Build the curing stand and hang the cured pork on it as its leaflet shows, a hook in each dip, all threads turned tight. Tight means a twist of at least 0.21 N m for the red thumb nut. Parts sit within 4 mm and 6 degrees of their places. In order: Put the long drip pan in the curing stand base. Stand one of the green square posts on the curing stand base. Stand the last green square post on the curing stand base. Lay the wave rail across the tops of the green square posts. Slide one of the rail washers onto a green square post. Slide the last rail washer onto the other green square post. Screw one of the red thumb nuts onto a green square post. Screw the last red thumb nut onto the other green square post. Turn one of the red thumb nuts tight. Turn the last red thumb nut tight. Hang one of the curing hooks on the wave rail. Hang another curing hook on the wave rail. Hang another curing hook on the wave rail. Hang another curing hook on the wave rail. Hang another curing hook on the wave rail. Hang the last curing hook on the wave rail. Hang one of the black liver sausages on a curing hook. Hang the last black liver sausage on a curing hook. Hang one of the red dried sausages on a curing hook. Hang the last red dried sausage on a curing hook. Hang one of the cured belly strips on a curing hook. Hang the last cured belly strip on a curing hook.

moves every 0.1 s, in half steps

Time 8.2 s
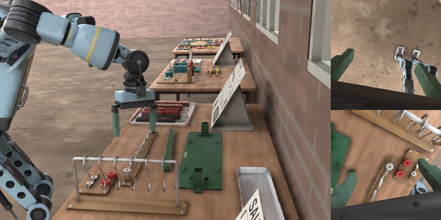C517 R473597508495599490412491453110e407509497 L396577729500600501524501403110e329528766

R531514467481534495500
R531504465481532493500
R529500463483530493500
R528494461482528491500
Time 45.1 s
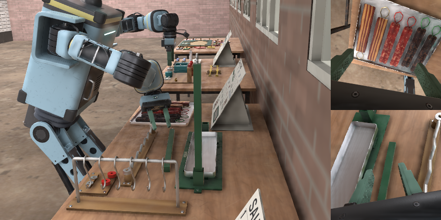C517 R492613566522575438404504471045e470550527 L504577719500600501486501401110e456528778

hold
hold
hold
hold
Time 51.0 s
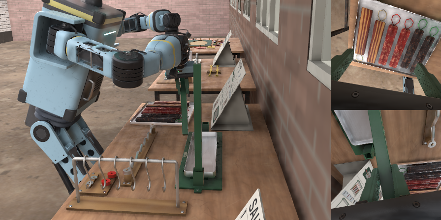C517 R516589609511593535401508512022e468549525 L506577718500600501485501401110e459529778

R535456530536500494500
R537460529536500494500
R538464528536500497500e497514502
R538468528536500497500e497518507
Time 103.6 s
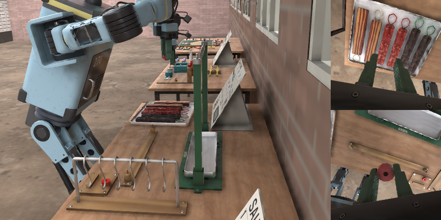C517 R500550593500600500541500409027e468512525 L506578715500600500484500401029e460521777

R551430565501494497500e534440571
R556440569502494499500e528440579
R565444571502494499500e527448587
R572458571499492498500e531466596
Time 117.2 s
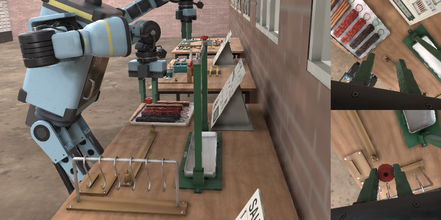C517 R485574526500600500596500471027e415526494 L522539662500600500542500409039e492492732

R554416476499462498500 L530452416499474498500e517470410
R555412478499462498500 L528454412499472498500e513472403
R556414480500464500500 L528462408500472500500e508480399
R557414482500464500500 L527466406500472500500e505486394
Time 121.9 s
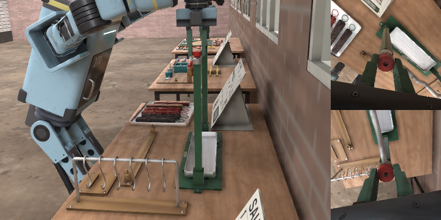C517 R521539512500600500597500477027e447506508 L537537624501600499522499402027e499494690

R500504500500606500500 L502500499501604502500e504512500
R501504497500606500500 L500500500501604502500
R499504498500606500500e494496499 L499500498501604502500
R500504500500606500500 L500500500501606502500
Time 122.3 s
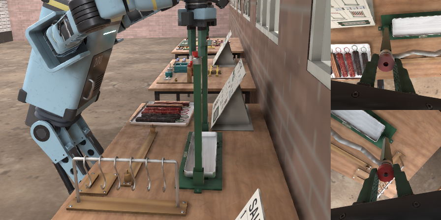C517 R521539511500600500553500415027e447506508 L537537624501600499448500415027e500497691

R500504500500606500500 L500500500501606502500e503508498
R502504499501604502500 L499500498501604502500
R499504498501604502500e498494501 L499500498501604502500
R500504500500606500500 L500500500503604501500
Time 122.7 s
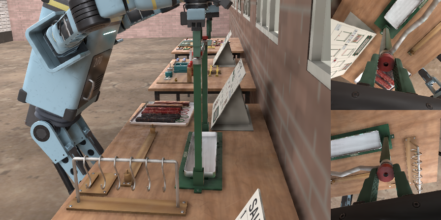C517 R521539511500600500478500402027e446505508 L537537624501600498403500477027e501499691

R500504500500606500500 L500500500503604501500
R500504500501604502500e499496503 L500500500503604501500e505508497
R500504500501604502500 L500500500501604502500
R500504500501606502500 L500500500503604501500e500502496
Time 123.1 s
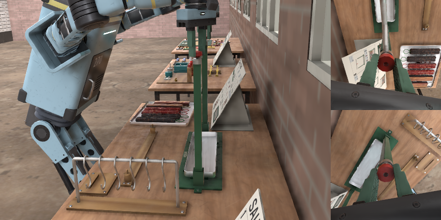C517 R521539511500600499416500446027e446504509 L537537624500600498414501552027e502502690

R499504498501606502500 L500500500503604501500
R499504498501604502500e498496501 L500500500501606502500
R500504500501604502500 L500500500501606502500
R500504500501604502500 L500500500500604500500
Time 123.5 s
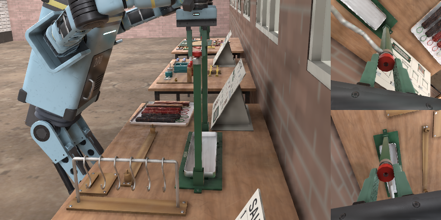C517 R521539511500600499402500521027e446503509 L537537624500600499476501597027e503503690

R500504500501604502500e497492502 L500500500500604500500e503504498
R498504501501606502500 L500500500503604501500
R498504501500606500500 L499500498502604499500
R500504500500580500500 L500500500500582500500
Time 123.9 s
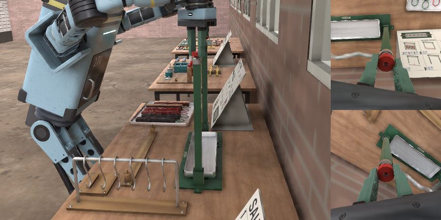C517 R521539511500600499445501584027e445502509 L537537624500600499550501586027e503505690

R500504500503540501500 L500500500500540500500
hold
hold
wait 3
L499500498
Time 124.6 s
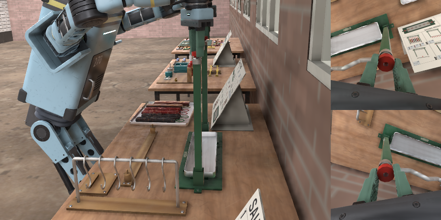C517 R521539511500600499461501592027e445502509 L537537624500600499565501576027e503506690

hold
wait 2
R500504500500498500510 L502500499501500502510
hold
hold
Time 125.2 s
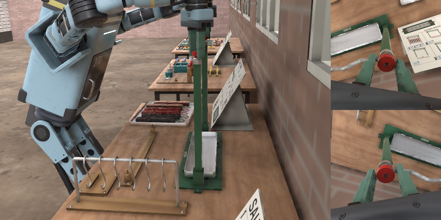C517 R521539511500600499461501592037e445502509 L537537624499600499565501576037e503506689

R500500500503500501500
R501500502502476499500 L498500501499478498500e499490506
R501500502500434500500e498498501 L500500500501436497500
R500498500500406500500 L500500500502406499500
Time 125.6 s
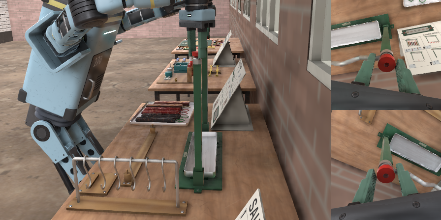C517 R521539511500600500441500581037e445502509 L537537624500600499547501588037e503504690

R500498500500396500500 L500500500500396500500
R499502498500396500500e499504498 L500500500500394500500e499490506
R500502500500396500500 L500500500499394498500
R500500500500394500500 L500500500499396498500
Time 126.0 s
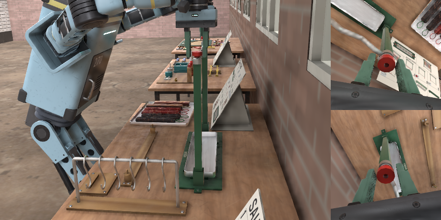C517 R521539511500600499401500517037e446503509 L537537624500600499470501596037e502503690

R500500500500394500500e502506499 L500500500500396500500
R502500499500394500500 L500500500500394500500
R502500499502394499500e500500500 L500500500500394500500e496486500
R500500500500396500500 L501500502500396500500
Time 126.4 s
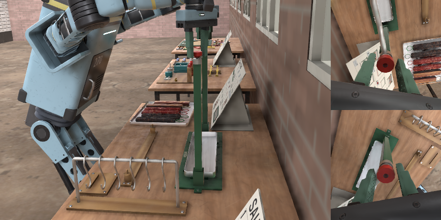C517 R521539511500600500419500442037e446504509 L537537624500600499412500547037e502501690

R498498501500396500500 L500500500499394498500
R500502500500396500500 L500502500500396500500e496490500
R502502499500394500500e500502500 L500500500500396500500
R500500500500394500500 L500498500500394500500
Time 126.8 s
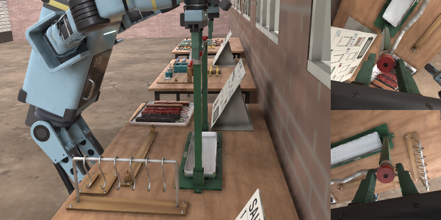C517 R521540511500600500484500401037e446505508 L537538624500600499404500471037e501499690

R500498500500396500500 L500498500499396498500
R500502500500396500500 L500502500500394500500
R500500500500396500500e499500498 L500500500500396500500e493488497
R500500500500394500500 L500500500500396500500
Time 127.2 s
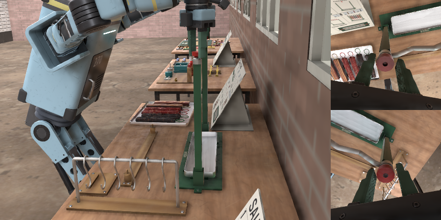C517 R521539511500600500558500418037e447506508 L537537624500600499453499412037e500497690

R498500501500394500500 L500500500499394498500
R500500500500394500500e499502498 L500500500499394498500e493484500
R500500500500396500500 L500500500500396500500
R500498500502396499500 L500500500500396500500
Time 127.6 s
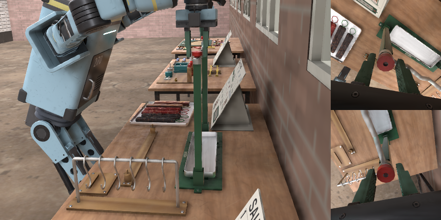C517 R521539511500600500599500484037e447507508 L537537624500600499529499404037e499494690

R500500500502394499500e499502498 L500500500500394500500e492486498
R502502499499396498500 L500500500500396500500
R500500500499396498500 L500498500501396497500
R500502500500394500500 L500500500501394497500e491484496
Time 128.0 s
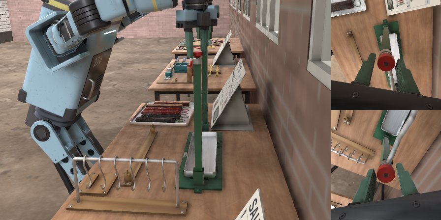C517 R521539511500600500582500558037e447508508 L537537624500600500588500453037e497491689

R500498500500394500500e498496501 L500500500500394500500
R500500500500418500500 L500500500500420500500
R500500500500460500500 L500500500500460500500
hold
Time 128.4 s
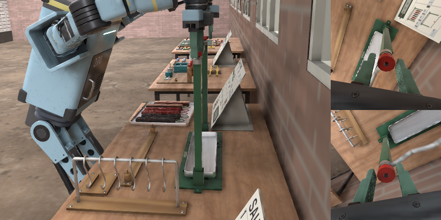C517 R521539511500600500537500593037e447508508 L537537624500600500600500508037e496489688

hold
R500498500500502500463 L500500500500502500463
hold
hold
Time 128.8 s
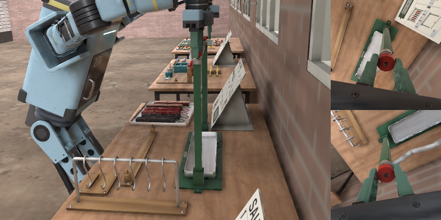C517 R521539511500600500537500593027e447507508 L537537624500600500600500508027e496489688

hold
R500500500500522500500 L500500500500524500500
R500500500500564500500 L500500500500566500500e503506505
R500500500500596500500 L500500500500594500500
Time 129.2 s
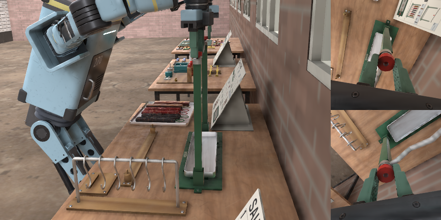C517 R521539511500600500556500583027e447507508 L537537624500600500599500485027e496490689

R500500500500604500500 L500500500500602500500
R500500500500606500500 L500500500498606501500e508512505
R500500500500606500500e496492500 L500500500499606503500
R500500500500606500500 L500500500501606502500
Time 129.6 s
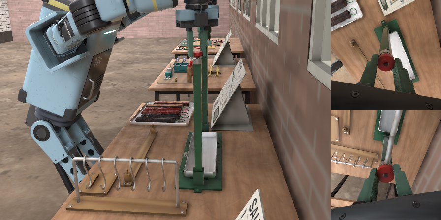C517 R521539511500600500598500519027e447507508 L537537624500600500561500420027e498492689

R500500500500606500500 L500500500500606500500
R500500500500606500500 L500500500499606503500
R500500500500604500500e498494501 L500500500501604502500e504510500
R500500500500604500500 L499500498501604502500
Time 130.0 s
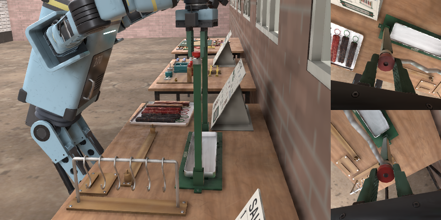C517 R521539511500600500583500444027e447506508 L537537624501600499487499401027e500496690

R500502500500606500500 L497500499501606502500
R500502500500606500500e498494501 L500500500501606502500e504510500
R500500500501606502500 L500500500501606502500
R500500500500606500500 L500500500501604502500
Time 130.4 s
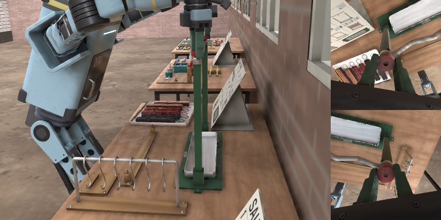C517 R521539511500600500518500402027e446505508 L537537624501600499420500440027e501498690

R500500500500606500500 L499500498501606502500e502508499
R500502500501606502500 L499500498501606502500
R500502500501606502500e499492503 L497500499503606501500
R498502501500604500500 L498500501503606501500
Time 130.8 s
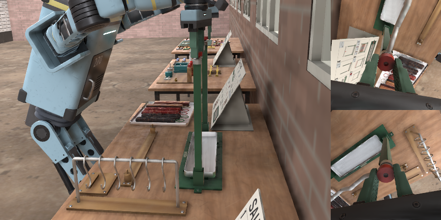C517 R521539511500600499452500412027e446505508 L537537624500600499400500504027e502500690

R498502501500604500500 L500500500501606502500
R500502500501606502500e499494503 L500500500501606502500e502508496
R500502500501606502500 L499500498501606502500
R500502500500606500500 L499500498501606502500
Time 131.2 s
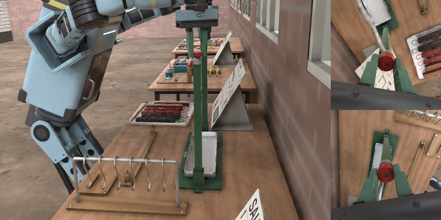C517 R521539511500600499402500482027e446503509 L537537624500600499440501580027e502503690

R500502500500606500500 L500500500500604500500e503506498
R500502500503606501500 L500500500500606500500
R500502500502606499500e498490501 L500500500500606500500
R500502500500606500500 L500500500500604500500
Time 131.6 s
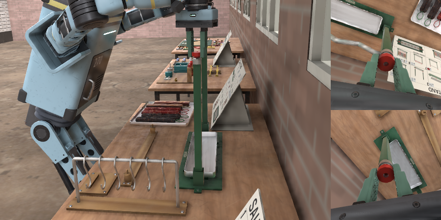C517 R521539511500600499418500557027e446503509 L537538624500600499515501599027e503505690

R500502500500606500500 L500500500500604500500e502502496
R500502500500582500500 L500500500500582500500
R500502500500540500500 L500500500500542500500
hold
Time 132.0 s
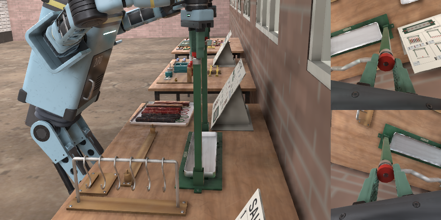C517 R521539511500600499461501592027e445502509 L537538624500600499565501576027e503505690

hold
R500502500500500500510 L500500500500498500510
hold
R500500500
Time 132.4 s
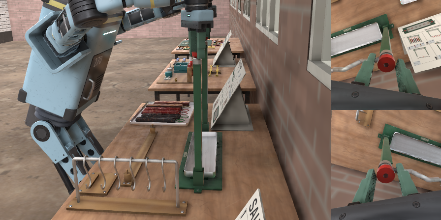C517 R521540511500600499462501592037e445502509 L537538624500600499565501576037e503505690

hold
R500498500500492500500 L500500500500494500500
R500500500500456500500 L500500500500458500500
R500500500500416500500e500502500 L500500500500418500500e496494498
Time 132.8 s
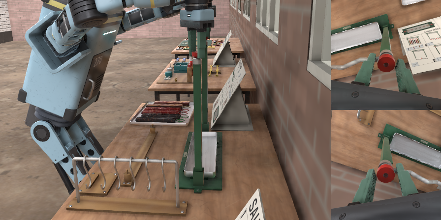C517 R521539511500600499450501586037e445502509 L537538624500600499555501583037e503505690

R500500500500398500500 L500500500502398499500
R500498500502396499500 L500500500502394499500e496488500
R500502500500396500500 L500502500500394500500
R500500500500394500500 L502498499499396498500
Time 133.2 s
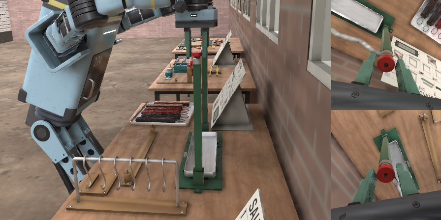C517 R521539511500600500404500527037e446503509 L537537624500600499481501598037e503503690

R500502500500394500500e503502501 L500502500499396498500e495494503
R502500499500394500500 L500500500500394500500
R500498500500396500500 L498500501500394500500
R500498500500396500500e500502500 L500498500499396498500e498488501
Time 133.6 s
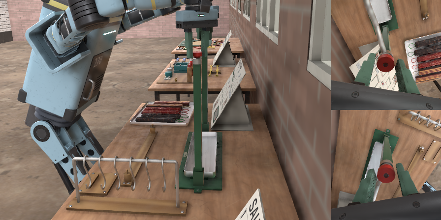C517 R521539512500600500413500451037e446504509 L537538624500600499417501556037e502502690

R499500498500394500500 L500500500500396500500
R500500500500396500500 L500500500500396500500e496490500
R500502500500396500500 L500500500500394500500
R500500500500396500500 L500500500500394500500e494486501
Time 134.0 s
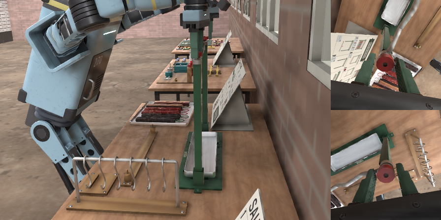C517 R521540511500600500473500404037e446505508 L537537624500600499402500481037e501500690

R500500500500394500500 L500500500500394500500
R500500500500394500500e503500501 L500500500499396498500
R500500500500394500500 L500500500499396498500
R500498500500396500500 L500500500500396500500e494488499
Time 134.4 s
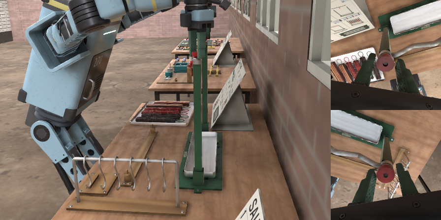C517 R521539511500600500549500413037e447506508 L537538624501600499444499417037e501498691

R500502500500394500500 L500500500500394500500
R500500500500394500500e499500498 L500500500500394500500e492484495
R500500500500394500500 L500500500500394500500
R500498500502394499500 L500498500499394498500
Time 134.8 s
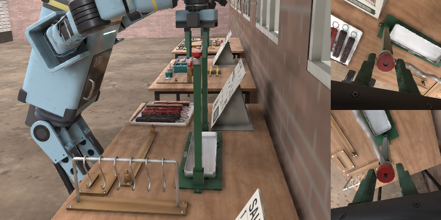C517 R521539511500600500596500473037e447507508 L537538624500600500519500402037e499495690

R500500500502396499500e499502498 L500500500499396498500e493484500
R500502500499396498500 L501500502500396500500
R500500500499396498500 L500500500500396500500
R500502500500394500500e500502500 L500502500500394500500e492486495
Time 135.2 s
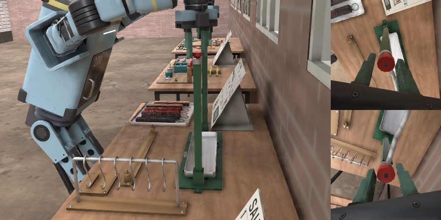C517 R521540511500600500587500549037e447508508 L537538624500600499582500443037e498492689

R500500500500394500500 L500500500499394498500
R500498500500402500500 L498498501499402498500
R500500500500438500500 L498500501500438500500
R500500500500478500500
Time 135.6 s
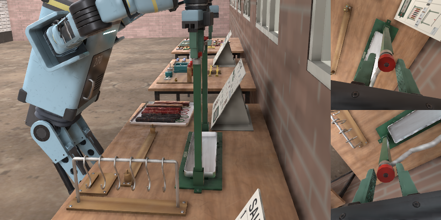C517 R521539511500600500539500592037e447508508 L537537624500600499600500506037e496489689

hold
R500500500500500500463 L502500499500500500463
hold
L500500500
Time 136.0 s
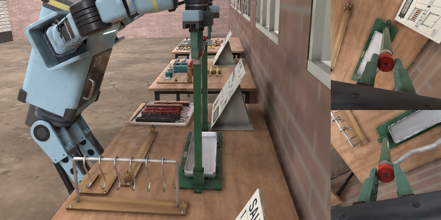C517 R521539511500600500538500593027e447508508 L537538624500600499600500508027e496490689

hold
R500500500500508500500 L500500500500508500500
R500500500500544500500 L500500500500544500500e500500500
R500500500500582500500e496492500 L500500500500582500500
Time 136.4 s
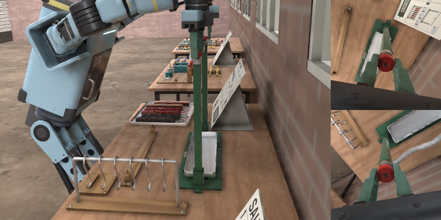C517 R521539511500600500543500590027e447508508 L537538624500600499600500501027e496490689

R500500500500602500500 L500500500500602500500
R500500500500606500500 L500500500501606502500
R500500500500606500500 L500500500501606502500
R500500500500606500500e498494501 L500500500500604500500e507510500
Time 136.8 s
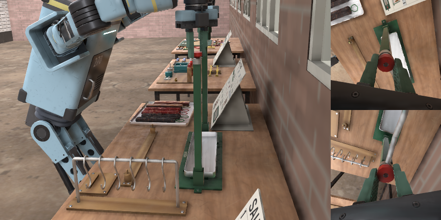C517 R521540511500600500596500528027e447508508 L537538624500600500567500426027e498493690

R500500500500606500500 L498500501500606500500
R500500500500606500500 L500500500501606502500
R500500500501606502500e499494503 L500500500501606502500e506512501
R500500500501604502500 L499500498501604502500
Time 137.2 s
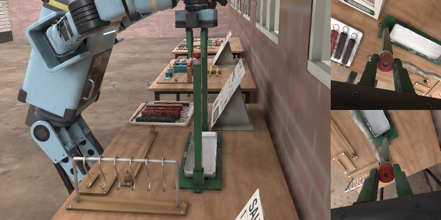C517 R521540511501600500592499460027e446507508 L537538624500600499505499400027e500496690

R500500500500604500500 L499500498501606502500
R500500500500604500500 L500500500501604502500e503510501
R500500500501606502500 L498500501501604502500
R500500500501606502500e499492503 L498500501501606502500
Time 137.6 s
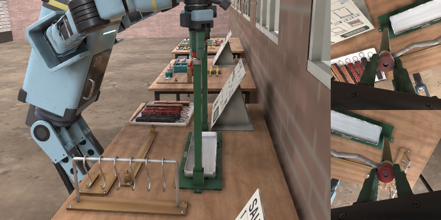C517 R521540511500600499528499404027e446506508 L537538624500600499426500432027e501498690

R498500501501606502500 L500500500501606502500
R498500501500606500500 L500500500501606502500
R500500500501606502500e498494504 L500500500501606502500e504506500
R500500500503606501500 L498500501501606502500
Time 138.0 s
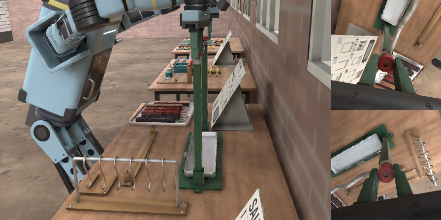C517 R521540511500600499452499412027e446505508 L537538624500600499400500505027e502501690

R500500500502606499500 L497500499501606502500
R500500500500606500500 L499500498500604500500e503508498
R500500500502604499500 L500500500501604502500
R498500501502604499500e496490500 L500500500501606502500
